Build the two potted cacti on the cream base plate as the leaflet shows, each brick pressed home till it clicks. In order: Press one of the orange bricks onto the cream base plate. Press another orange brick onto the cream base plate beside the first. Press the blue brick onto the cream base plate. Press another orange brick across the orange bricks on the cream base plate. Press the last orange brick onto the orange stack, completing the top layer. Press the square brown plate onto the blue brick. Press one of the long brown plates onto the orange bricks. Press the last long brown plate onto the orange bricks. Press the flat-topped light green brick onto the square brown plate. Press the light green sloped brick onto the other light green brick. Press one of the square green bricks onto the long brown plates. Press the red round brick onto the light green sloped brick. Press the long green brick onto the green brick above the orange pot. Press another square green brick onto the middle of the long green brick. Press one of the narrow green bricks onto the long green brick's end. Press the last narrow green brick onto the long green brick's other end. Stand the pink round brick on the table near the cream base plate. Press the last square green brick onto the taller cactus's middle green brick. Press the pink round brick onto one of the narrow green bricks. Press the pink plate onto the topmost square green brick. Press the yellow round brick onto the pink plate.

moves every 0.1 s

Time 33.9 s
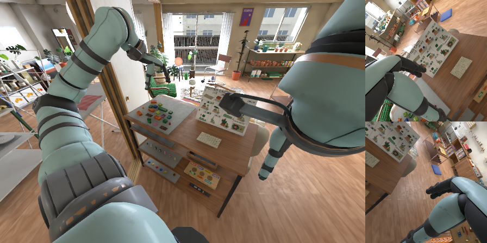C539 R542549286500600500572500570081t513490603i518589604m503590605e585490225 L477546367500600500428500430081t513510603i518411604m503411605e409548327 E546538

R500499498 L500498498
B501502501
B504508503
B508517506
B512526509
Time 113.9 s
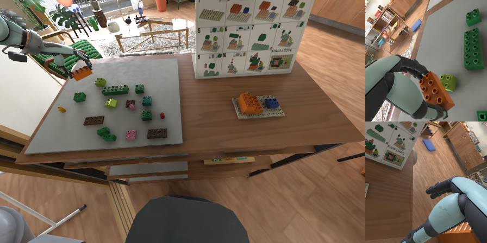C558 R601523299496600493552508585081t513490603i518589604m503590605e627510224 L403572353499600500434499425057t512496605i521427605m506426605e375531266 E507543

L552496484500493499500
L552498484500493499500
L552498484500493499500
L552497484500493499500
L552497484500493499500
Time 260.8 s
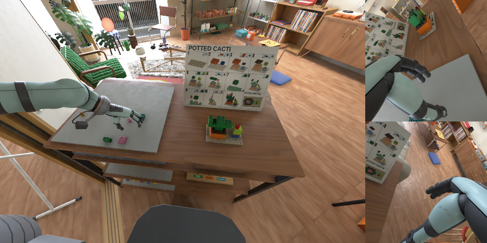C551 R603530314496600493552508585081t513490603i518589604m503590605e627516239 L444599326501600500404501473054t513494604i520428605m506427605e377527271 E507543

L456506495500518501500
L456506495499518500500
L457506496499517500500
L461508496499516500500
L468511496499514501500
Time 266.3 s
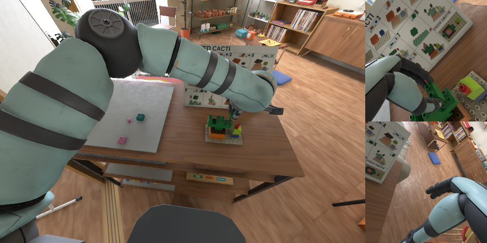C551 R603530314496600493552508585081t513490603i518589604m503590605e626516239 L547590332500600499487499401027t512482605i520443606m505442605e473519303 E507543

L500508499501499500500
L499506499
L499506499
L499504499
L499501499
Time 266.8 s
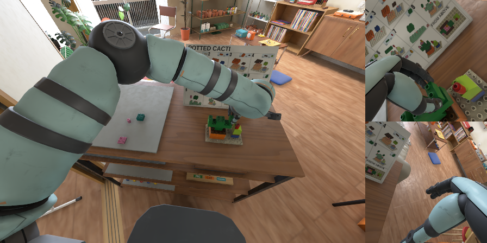C551 R603530314496600493552508585081t513490603i518589604m503590605e626516239 L547594332500600500488500401027t512482605i520443606m505442605e475521303 E507543

L499500499
L498500499
hold
hold
hold
L498500500500499498500
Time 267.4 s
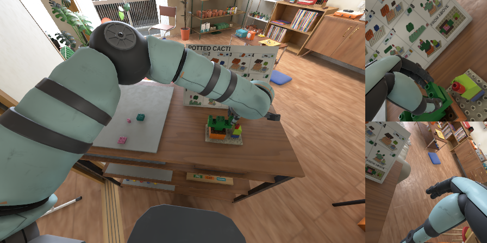C551 R603530314496600493552508585081t513490603i518589604m503590605e626516239 L547595332500600500488500401027t512482605i520443606m505442605e475522303 E507543

L498501500500498496500
L497501500
L497501499
L499500498
L500500497
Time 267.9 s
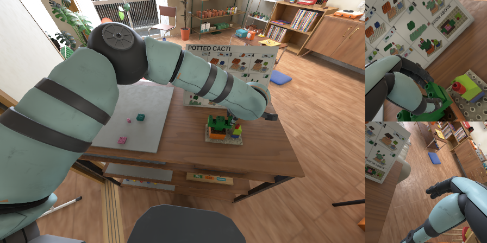C551 R603530314496600493552508585081t513490603i518589604m503590605e626516239 L547596332503600500489500401027t513482604i520443606m505442605e474522304 E507543

L501500498
L501499500
L499499501
hold
L498502499
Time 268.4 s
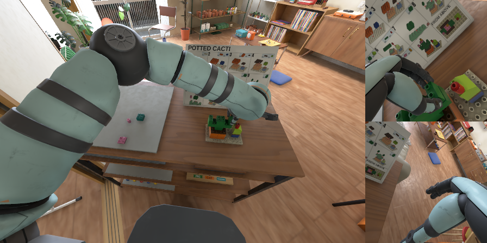C551 R603530314496600493552508585081t513490603i518589604m503590605e626516239 L547596332503600500489500401027t513482605i520443606m505442605e474523304 E507543

L498504498
L498504498
L498503499e501500499
hold
L499502498t500485497m501505499
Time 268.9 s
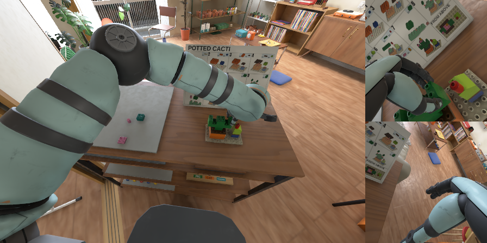C551 R603530314496600493552508585081t513490603i518589604m503590605e626516239 L547597332503600500489500401027t513482604i520443606m505442605e474522304 E507543

L499501499
L498499499
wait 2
Lt500489498i499506499m499504499
L498500499t500496500i500502500m500501500
L499499499t500501500i500499500m500499500
L499497499t500501500i500499500
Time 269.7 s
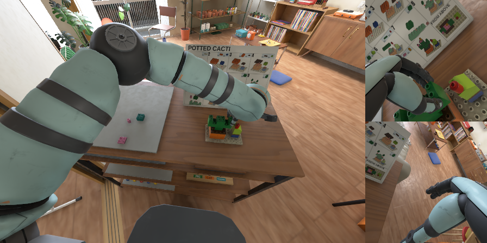C551 R603530314496600493552508585081t513490603i518589604m503590605e626516239 L547597332503600500489500401029t513483605i520442606m506441605e474522303 E507543

L499489499t500502500i500498500m500498500
L497480500t500502500i500498500m500498500
L488478501t500505500i500494500m500495500
L476481502t500503500
L463490505t500501500
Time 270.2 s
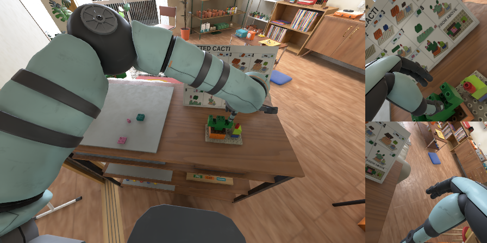C551 R603530314496600493552508585081t513490603i518589604m503590605e626516239 L542589333503600500489500401038t513487605i520436606m506437605e468516304 E507543

L452500507
L448505508499499501500
L447506508
L448507507m499500500
L448507507
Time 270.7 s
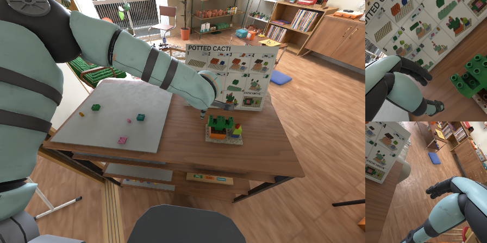C551 R603530314496600493552509585081t513490603i518589604m503590605e627516239 L515591337503600500490500401039t513486605i520435606m506436605e444514307 E507543

L447507507
L447506507500500501500
L447507508
L448507508500499501500e460505490
L448506507
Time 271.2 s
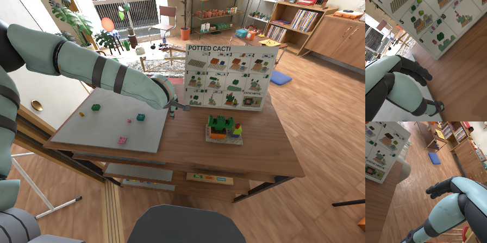C551 R603530314496600493552509585081t513490603i518589604m503590605e627516239 L487595342502600500490500400039t513486605i520435606m505436605e418516304 E507543

L449506507
L448506508499500501500
L448507508
L449507507500499501500
L449506507e470506477
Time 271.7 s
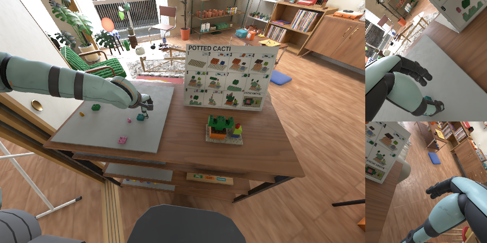C551 R603530314496600493552508585081t513490603i518589604m503590605e627516239 L458600346501600500491500400039t513486605i520435606m505436605e396521293 E507543

L450506507e474505477
L453506507e478505479
L459508506e484506484
L467511504500500501500e490505490
L479513503
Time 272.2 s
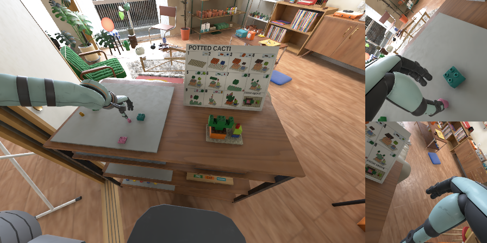C551 R603530314496600493552508585081t513490603i518589604m503590605e627516239 L434605350501600499491499400039t513486605i520435606m505436605e385524282 E507543

L489513502
L496508499
L499501499
hold
hold
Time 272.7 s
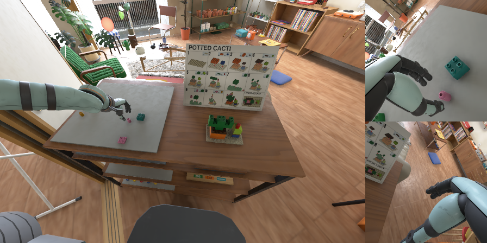C551 R603530314496600493552508585081t513490603i518589604m503590605e627516239 L431609351500600499491499400039t513486605i520435606m505436605e384525282 E507543

L500499499
L500499499
L500503499t500494500i500507500m500505500
L501511498
L501515498t500494500i500508500m500505500
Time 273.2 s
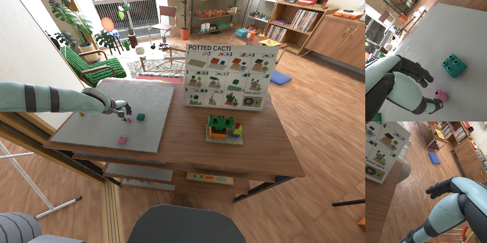C551 R603530314496600493552508585081t513490603i518589604m503590605e627516239 L431612350500600499491499400029t513482605i520441606m505440605e385527283 E507543

L501514498t500494500i500508499m500505500
L500510498t500495500i500508500m500505500
L500505499t500495500i500507500m500505500
L500502499t500495500i500506500m500505500
L500500499t500494500i500507500m500505500
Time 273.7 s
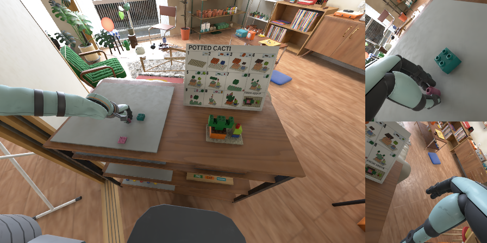C551 R603530314496600493552508585081t513490603i518589604m503590605e627516239 L432617350500600499491499400014t513475605i520451606m505447605e385530285 E507543

Lt500494500i500507500m500505500
Lt500498500m500505500
Lt500497499i500504499m500501500
Lt501492497i499505497m500502498
L499493499t501487496i499505498m500504498
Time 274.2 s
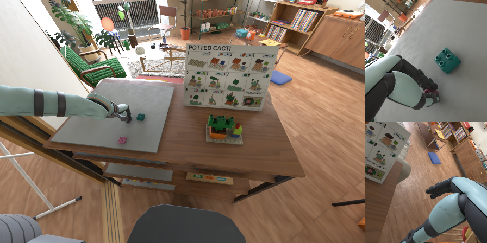C551 R603530314496600493552508585081t513490603i518589604m503590605e627516239 L432617350500600499491499400005t513472605i519459605m505449606e385530285 E507543

L500483499t501486495i499503498m500506497
L501475499i500498500m500508497
L503471498t500489497m500510496
L510468497t500491497i500502499m500509496
L521466495t500490497
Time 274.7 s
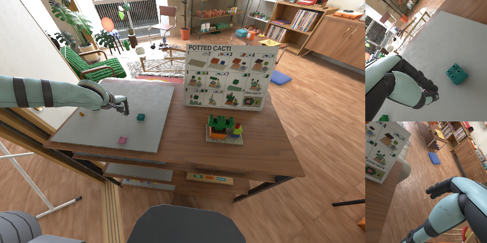C551 R603530314496600493552508585081t513490603i518589604m503590605e627516239 L435602350500600500491500400002t513470604i519462604m506448606e384524281 E507543

L533470493e512484508
L543478491e520485517
L548484490500501500500e525489522
L550489490e529489524
L550491489
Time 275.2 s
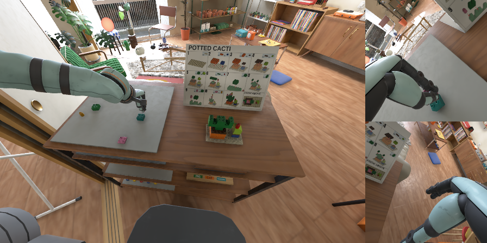C551 R603530314496600493552508585081t513490603i518589604m503590605e627516239 L460593345500600500490500400002t513470604i519463604m506449606e395517290 E507543

L550491489
L550490489
L550490489
L550491489500501500500
L550491489
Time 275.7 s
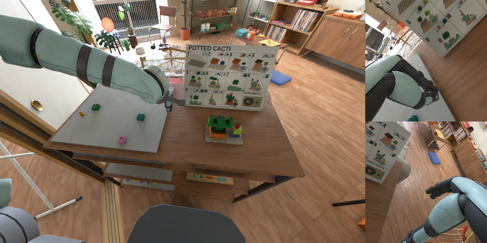C551 R603530314496600493552508585081t513490603i518589604m503590605e627516239 L488589340499600499489499401002t513470604i519463604m506449606e417512301 E507543

L549491489e548492510
L549491489501501499500e548492506
L549491490
L548491490
L543493490
